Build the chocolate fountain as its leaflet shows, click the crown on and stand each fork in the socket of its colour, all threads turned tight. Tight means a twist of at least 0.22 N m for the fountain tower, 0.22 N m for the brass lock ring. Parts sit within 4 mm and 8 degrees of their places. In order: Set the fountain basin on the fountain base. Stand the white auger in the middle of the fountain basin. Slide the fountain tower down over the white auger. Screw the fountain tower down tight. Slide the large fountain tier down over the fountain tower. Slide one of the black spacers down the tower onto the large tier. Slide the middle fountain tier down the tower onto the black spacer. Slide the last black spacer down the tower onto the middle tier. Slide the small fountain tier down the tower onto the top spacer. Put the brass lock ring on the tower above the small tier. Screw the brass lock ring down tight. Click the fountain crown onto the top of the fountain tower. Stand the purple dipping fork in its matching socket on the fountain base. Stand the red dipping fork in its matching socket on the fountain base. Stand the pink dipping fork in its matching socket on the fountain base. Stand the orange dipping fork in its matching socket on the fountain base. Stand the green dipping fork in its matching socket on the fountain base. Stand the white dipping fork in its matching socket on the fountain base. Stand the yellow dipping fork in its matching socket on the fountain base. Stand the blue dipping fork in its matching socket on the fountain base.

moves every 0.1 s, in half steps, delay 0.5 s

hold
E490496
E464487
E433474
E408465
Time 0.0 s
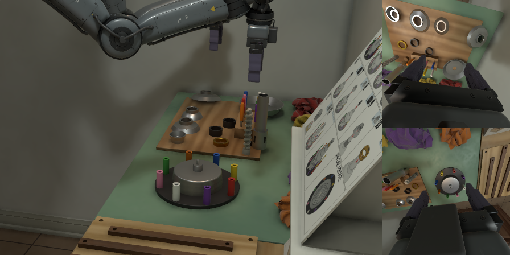C523 R547596563500600500481500402094e463567541 L529612701500600500519500598094e451587668

E401462
E415468
E446480
hold
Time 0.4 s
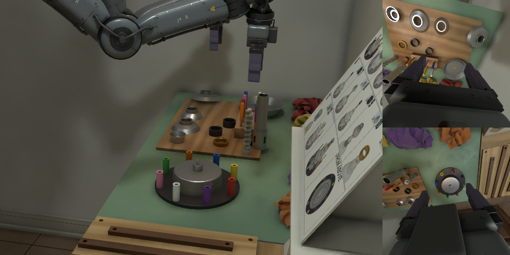C523 R547596563500600500481500402094e463567541 L529612701500600500519500598094e451587668

hold
hold
hold
hold
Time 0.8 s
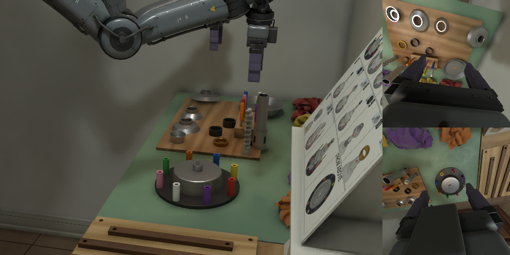C523 R547596563500600500481500402094e463567541 L529612701500600500519500598094e451587668

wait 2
L504498502502500500500
L517496507508502497500
L531494513518506494500
L548490518525510490500
L562486521531512485500
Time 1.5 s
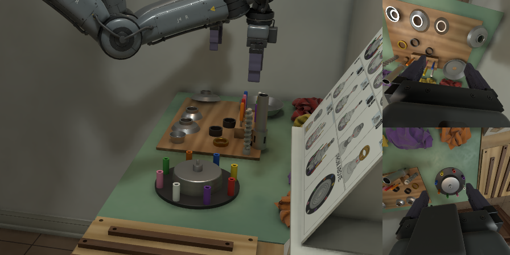C523 R547596563500600500481500402094e463567541 L529612701500600500519500598094e451587668

L576482520537516483500
L588480515540520478500
L595482506542526474500
L596486496542530472500
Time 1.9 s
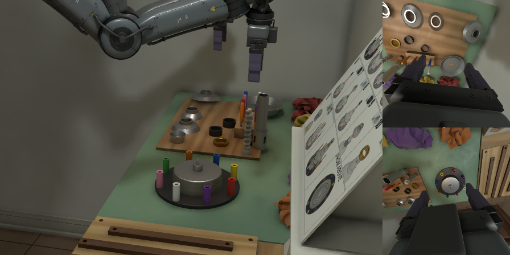C523 R547596563500600500481500402094e463567541 L536610704504599513523487596094e452586672

L593496484538536473500e509466557
L582512475532540475500e505462560
L566530468526544480500e503458562
L545550466519546486500e501454560
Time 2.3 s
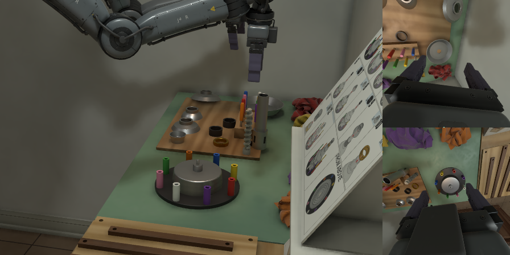C523 R547596563500600500481500402094e463567541 L552607707520591536531459586094e454582680

L522566470511546493500e499452556
L498582480506544499500e495450555
L473592494503540506500e494452551
L455592510499534512500e494452547
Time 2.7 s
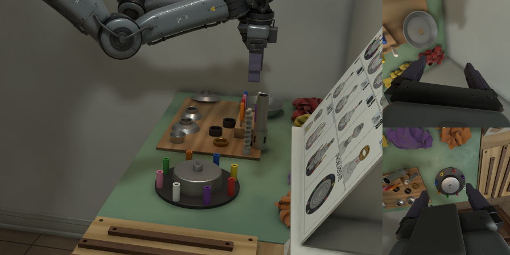C523 R547596563500600500481500402094e463567541 L571608703548572550541431560094e456574693

L442588521495526516500e493454541
L436576530496520518500e495458533
L437564534496516518500e494464527
L445548533495510516500e496472520
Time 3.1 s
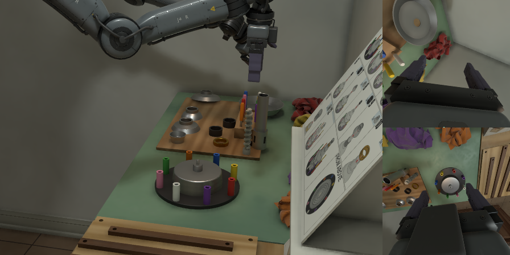C523 R547596563500600500481500402094e463567541 L574623698565566537555425538094e457563706

L458534526497506512500e497480514
L475518514499504508500e501488508
L490506505
hold
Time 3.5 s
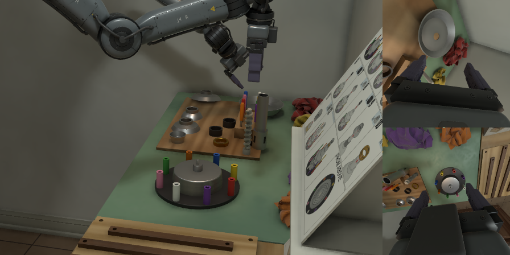C523 R547596563500600500481500402094e463567541 L560643704561576523571435527094e455551716

hold
hold
R489500487498502496500 L502514500
R475500470495506492500 L502530500500498500460
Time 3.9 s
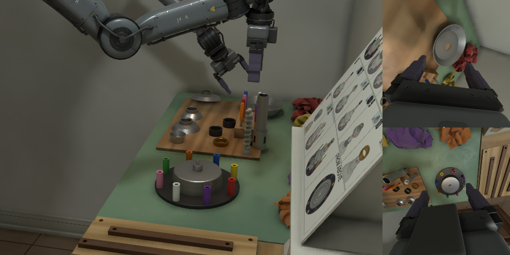C523 R547596563500600500481500402094e463567541 L554648708557580520576440526094e455549718

R458502451495510488500 L498544498500498500460
R449500440495512486500 L500548500500500500460
R442500435493512485500 L500540500500500500460
R442500433491514485500 L502528500500500498460
R442500433491514485500 L500514500500500498460
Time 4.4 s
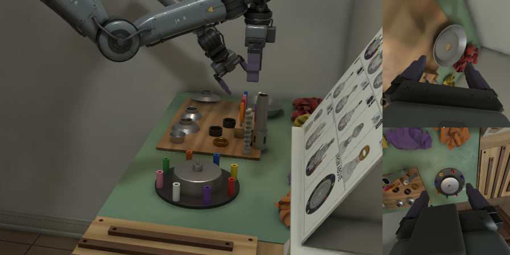C523 R544596560503600498479499402094e460570537 L554651708557580520576440526094e455551716

R442500433493512485500 L498504502500500500471
R442500433493514485500
R442500433493514485500 L500500500
R442500433491512485500
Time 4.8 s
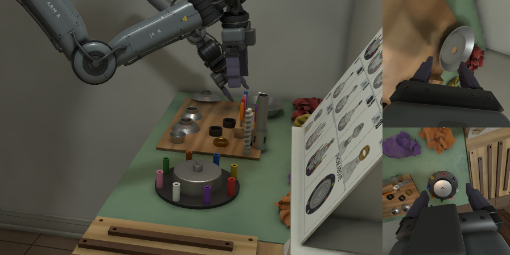C523 R533596547513599493471497404094e450579527 L554659708557580520575440526056e456556712

R442498433491514485500
R442498433492514483500
R442498433492512483500
R440498431491512485500
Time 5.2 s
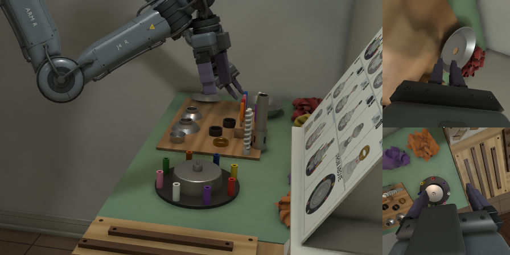C523 R519596530526595484459496409094e431586508 L554661708557580520575440526020e456557712

R442498431491514485500
R442500433493514485500
R440498433493514485500
R442498433491514485500
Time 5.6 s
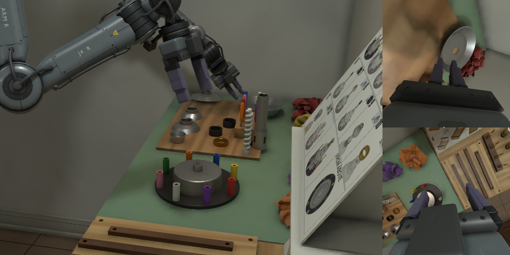C523 R505595515536590475450496414094e413584491 L554661708557580520575440526020e456557711

R447498438493512485500
R460498455495508488500
R474498472495506492500
R489498485
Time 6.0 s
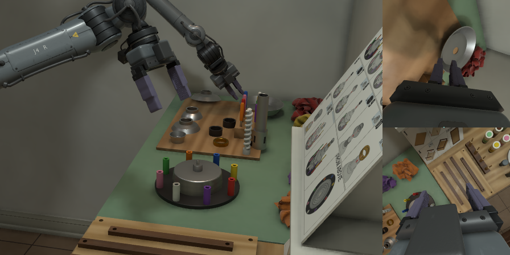C523 R494595502543584467441498419094e399577479 L554661708557580520575440526020e456557711

hold
hold
hold
hold
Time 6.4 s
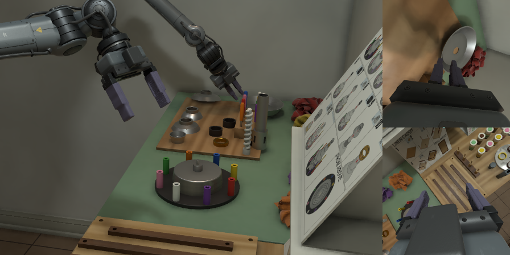C523 R483594490548577459435500424094e384559463 L554661708557580520575440526020e456557711

hold
L504520502
L508540505
L514546505
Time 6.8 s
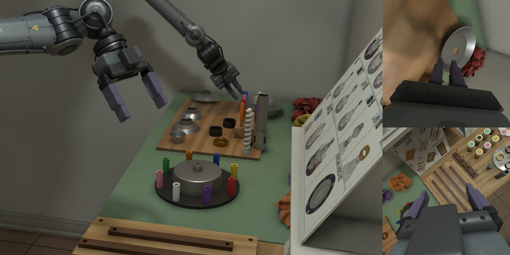C523 R482594489549577458434500425094e383555460 L554661708557580520575440526020e456557711

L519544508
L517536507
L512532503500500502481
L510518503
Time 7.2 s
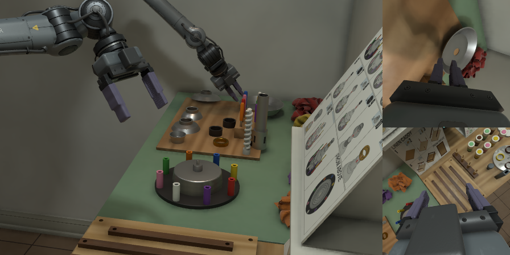C523 R482594489548577458434500425094e383555460 L555665709557580520575440526020e458560708

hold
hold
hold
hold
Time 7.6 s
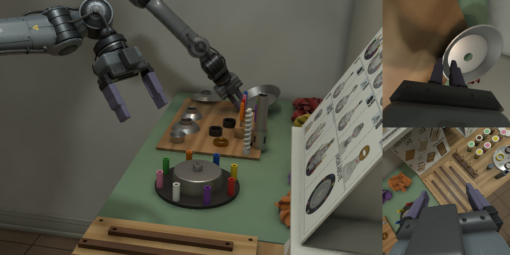C523 R482594489548577458434500425094e383555460 L558673710557580520576440526020e463565700

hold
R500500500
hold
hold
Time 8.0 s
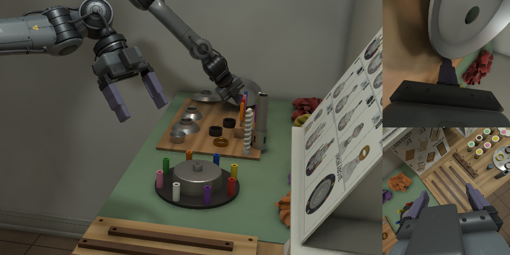C523 R483594489548577458434500425094e383555460 L559673710557580520576440526000e464566699

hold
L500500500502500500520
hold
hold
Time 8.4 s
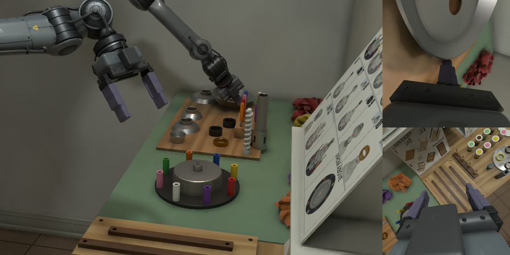C523 R482594489548577458434500425094e383555460 L559674710557580520576440526000e464566699

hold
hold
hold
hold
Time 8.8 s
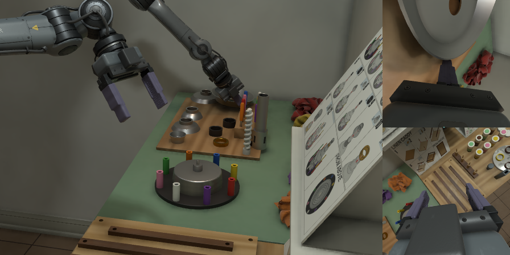C523 R482594489548577458434500425094e383555460 L559674710557580520576440526000e464566699

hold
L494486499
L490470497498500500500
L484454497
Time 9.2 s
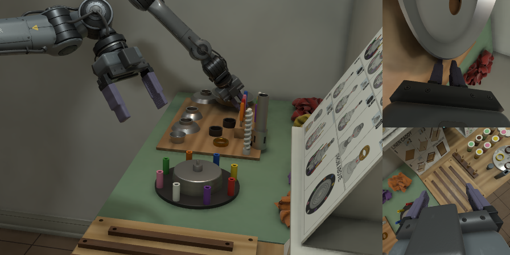C523 R482594489548577458434500425094e383555460 L559674710557580520576440526020e464566699

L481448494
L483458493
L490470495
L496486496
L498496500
